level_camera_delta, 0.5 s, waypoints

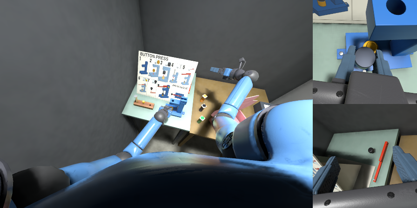R 451 554 620, -38 49 78, 90 38 20, 94. L 100 779 421, 35 67 65, 88 0 -47, 34. Base. Camera 859, 0 86 51, 100 0 0

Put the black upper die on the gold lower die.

R500500500 L528506522500501500490 B500500500
